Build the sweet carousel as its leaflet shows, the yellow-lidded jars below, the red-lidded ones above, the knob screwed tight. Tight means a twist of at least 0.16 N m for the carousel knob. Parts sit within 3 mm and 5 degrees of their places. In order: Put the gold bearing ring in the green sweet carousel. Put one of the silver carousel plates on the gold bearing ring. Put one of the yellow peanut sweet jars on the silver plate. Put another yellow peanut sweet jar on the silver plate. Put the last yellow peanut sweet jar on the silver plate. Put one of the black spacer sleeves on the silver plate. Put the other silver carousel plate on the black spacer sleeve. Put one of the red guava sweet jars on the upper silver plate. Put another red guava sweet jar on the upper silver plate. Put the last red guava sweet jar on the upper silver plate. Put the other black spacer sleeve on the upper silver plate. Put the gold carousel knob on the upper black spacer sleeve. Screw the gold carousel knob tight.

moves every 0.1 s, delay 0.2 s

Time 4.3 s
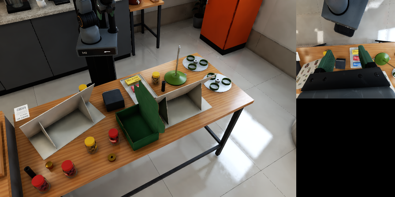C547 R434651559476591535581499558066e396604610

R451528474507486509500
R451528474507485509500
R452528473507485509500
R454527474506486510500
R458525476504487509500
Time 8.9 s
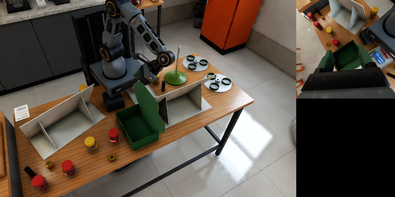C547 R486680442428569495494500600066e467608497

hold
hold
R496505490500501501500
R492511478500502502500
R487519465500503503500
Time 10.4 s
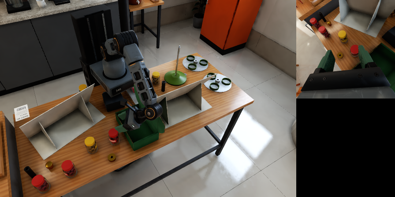C547 R464714400417555509510500599066e476637458

R483554478501503504500
R490556485500502504500
R496554491499502503500
R501543496
R504529500500500500500
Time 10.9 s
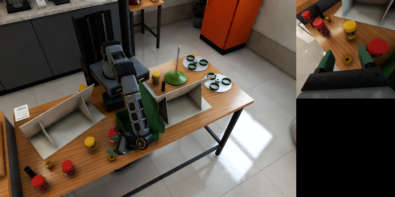C547 R454742387414548516518499598066e474667443

R504514501500500500500
hold
R500500500
hold
hold
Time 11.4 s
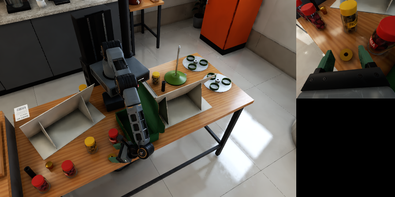C547 R455756386414547517519500598066e475682442

hold
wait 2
R494504500
R489508500
R488512500
R491514500
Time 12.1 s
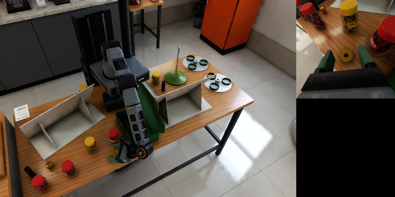C547 R453757386414547517519500598066e474682442

R495512500
R498510500
hold
R500502500
hold
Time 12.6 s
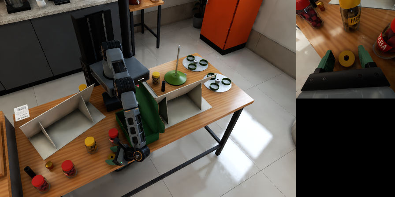C547 R450763386414547517519500598066e472687441

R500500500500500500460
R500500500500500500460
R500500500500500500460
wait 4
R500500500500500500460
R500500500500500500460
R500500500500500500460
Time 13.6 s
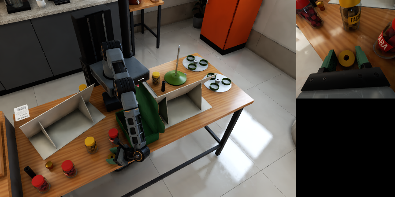C547 R450764386413547517519500598053e472688441

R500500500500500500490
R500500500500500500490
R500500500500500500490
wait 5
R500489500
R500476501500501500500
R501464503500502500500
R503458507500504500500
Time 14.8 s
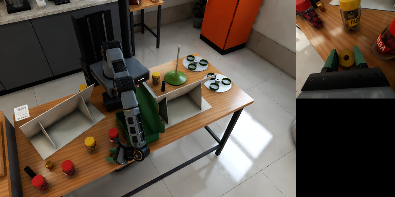C547 R450760386413547517519500598043e472686441

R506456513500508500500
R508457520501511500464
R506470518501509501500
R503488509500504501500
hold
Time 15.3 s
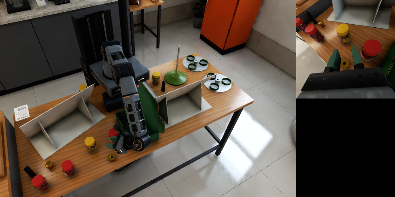C547 R453738393416548527531500595032e472665443

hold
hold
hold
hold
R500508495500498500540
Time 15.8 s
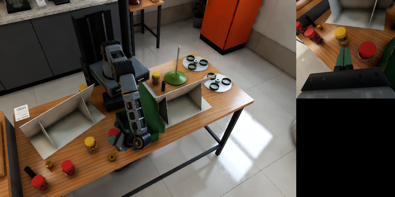C547 R453737394417547529533500594000e472662444

R500519489500496500540
R500532485500494500540
R499540483500492500540
R499534487500493500540
R500524492500495500540
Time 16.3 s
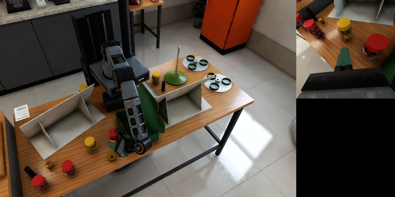C547 R453747389415547523527500596002e473671442

R500512496500497500540
R500504499500498500540
R500501500500499500532
hold
hold
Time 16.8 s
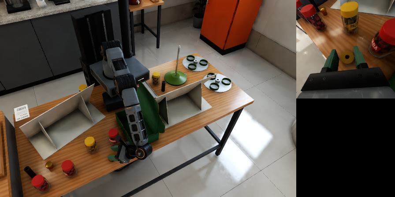C547 R453756386413547518520500598047e473682442

hold
hold
hold
R495507501
R491515502500501499500
R493517501
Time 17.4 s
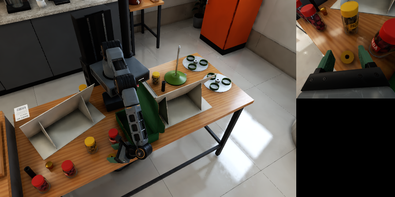C547 R453756386413547517520500598066e473682442

R497513500
R499508500
hold
R500500500
R501499500500500500460
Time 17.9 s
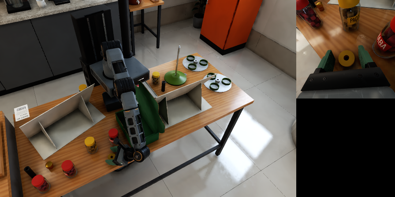C547 R450763387414547518521500598066e472688441

R501500500500500500460
R500500500500500500460
R500500500500500500460
R500500500500500500460
R500500500500500500460
R500500500500500500490
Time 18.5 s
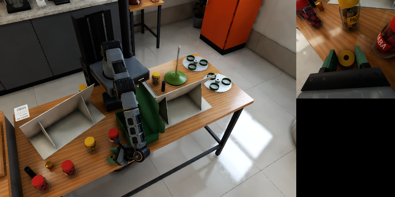C547 R450763387414547518521500598050e472688441

R500500500500500500490
R500500500500500500490
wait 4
R499489500
R498475500500499500500
R496458498500498500500
R494447496500496500500
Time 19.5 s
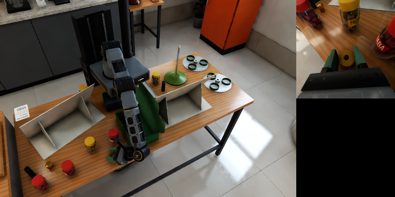C547 R450760386414547518520500598042e472686441

R492441495500496500500
R492438495500496501500
R492438496500495501500
R494439498500494500500
R498439504500493500500
